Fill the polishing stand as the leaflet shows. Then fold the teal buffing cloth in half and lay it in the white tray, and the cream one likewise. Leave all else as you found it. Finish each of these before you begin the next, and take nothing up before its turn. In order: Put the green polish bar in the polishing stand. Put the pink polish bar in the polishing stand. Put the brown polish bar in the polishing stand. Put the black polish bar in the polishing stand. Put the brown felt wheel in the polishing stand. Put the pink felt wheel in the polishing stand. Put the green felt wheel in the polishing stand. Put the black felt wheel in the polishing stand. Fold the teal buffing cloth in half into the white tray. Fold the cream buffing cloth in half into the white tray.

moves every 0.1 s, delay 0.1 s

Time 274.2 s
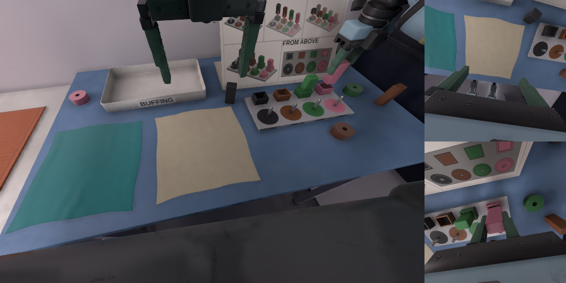C557 R594567365500600499598500521032e616531293 L494534310501600500599499514110e423494283

R498508497501500501500
R498510498
R500511499
R500515500
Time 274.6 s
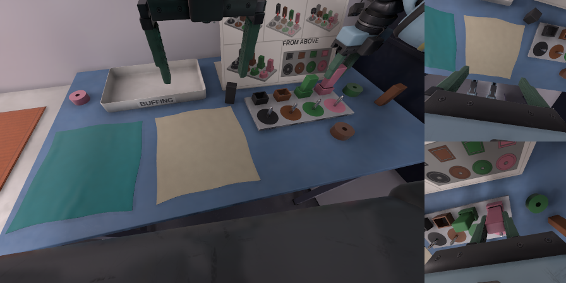C557 R593571364500600500598500521032e617533292 L494534310501600500599499514110e423494283

R500517500
R500512500
hold
hold
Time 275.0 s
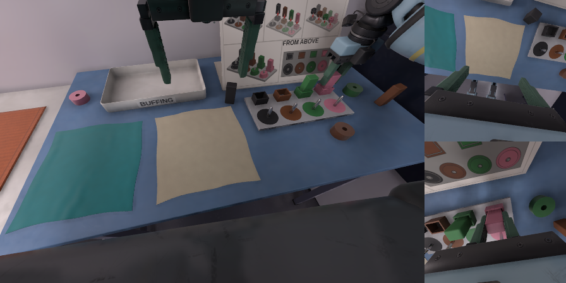C557 R593576364500600500598500521032e618535292 L494534310501600500599499514110e423494283

R500501500500500500514
hold
hold
R500500500
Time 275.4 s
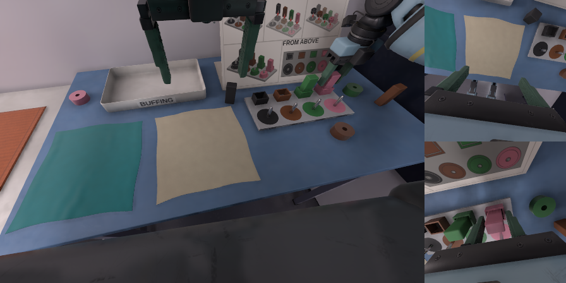C557 R593576364500600500598500521046e618535291 L494534310501600500599499514110e423494283

R500493500
R500481500
R507472499500499500504
R520472496500498500500
